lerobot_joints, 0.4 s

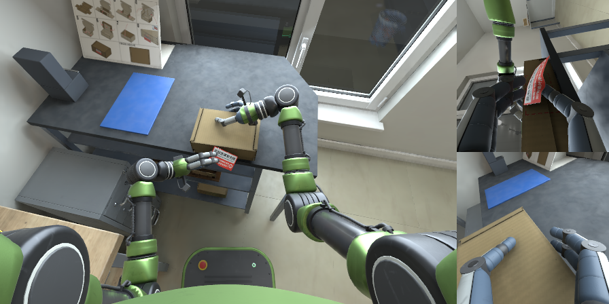R joints -4 21 87 73 -103 44, 624 14 909, 43 71 -56, 80 -58 -13, 55, tips 0 -37 146, 12 35 146, -12 35 147. L joints 8 -13 113 49 -80 -89, 453 51 873, 28 -96 1, 25 6 -97, 23, tips 0 20 145, 12 -20 146, -12 -19 146. Torso joints 552. Base. Head 0 60. Camera 98 0 1541, 50 0 -87, 0 -100 0
{"right_j1.pos": -4.0, "right_j2.pos": 20.9, "right_j3.pos": 87.0, "right_j4.pos": 72.6, "right_j5.pos": -103.1, "right_j6.pos": 43.5, "right_grip.pos": 44, "right_thumb_x.pos": 0.0, "right_thumb_y.pos": -36.8, "right_thumb_z.pos": 145.7, "right_index_x.pos": 11.5, "right_index_y.pos": 35.3, "right_index_z.pos": 146.5, "right_middle_x.pos": -11.5, "right_middle_y.pos": 35.4, "right_middle_z.pos": 146.7, "left_j1.pos": 7.9, "left_j2.pos": -13.3, "left_j3.pos": 112.8, "left_j4.pos": 48.8, "left_j5.pos": -80.1, "left_j6.pos": -88.8, "left_grip.pos": 18, "left_thumb_x.pos": 0.0, "left_thumb_y.pos": 20.5, "left_thumb_z.pos": 145.4, "left_index_x.pos": 11.5, "left_index_y.pos": -19.7, "left_index_z.pos": 146.1, "left_middle_x.pos": -11.5, "left_middle_y.pos": -19.4, "left_middle_z.pos": 146.4, "t1.pos": 551.9, "forward.pos": 0.0, "left.pos": 0.0, "turn_left.pos": 0.0, "pan.pos": 0.0, "tilt.pos": 60.0}

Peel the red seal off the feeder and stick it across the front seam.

{"right_j1.pos": -4.2, "right_j2.pos": 20.6, "right_j3.pos": 87.1, "right_j4.pos": 71.4, "right_j5.pos": -103.0, "right_j6.pos": 43.3, "right_grip.pos": 32, "right_thumb_x.pos": 0.0, "right_thumb_y.pos": -31.0, "right_thumb_z.pos": 145.5, "right_index_x.pos": 11.5, "right_index_y.pos": 35.1, "right_index_z.pos": 146.5, "right_middle_x.pos": -11.5, "right_middle_y.pos": 27.1, "right_middle_z.pos": 145.6, "left_j1.pos": 7.9, "left_j2.pos": -19.2, "left_j3.pos": 114.5, "left_j4.pos": 55.0, "left_j5.pos": -69.4, "left_j6.pos": -87.9, "left_grip.pos": 0, "left_thumb_x.pos": 0.0, "left_thumb_y.pos": 5.2, "left_thumb_z.pos": 139.4, "left_index_x.pos": 11.5, "left_index_y.pos": -9.1, "left_index_z.pos": 142.6, "left_middle_x.pos": -11.5, "left_middle_y.pos": -7.9, "left_middle_z.pos": 142.8, "t1.pos": 551.4, "forward.pos": 0.0, "left.pos": 0.0, "turn_left.pos": 0.0, "pan.pos": -0.1, "tilt.pos": 60.0}
